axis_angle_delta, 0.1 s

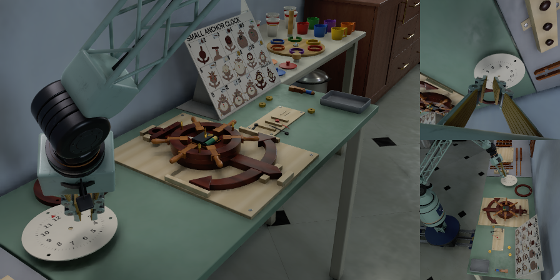R 851 426 94, 45 -31 -84, 66 75 8, 20. Base. Camera 175 898 657, 53 -71 -46, -80 -60 -1

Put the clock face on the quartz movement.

position: -1.2 0.9 -0.6; rotation: -0.64 0.07 0.77 20.5
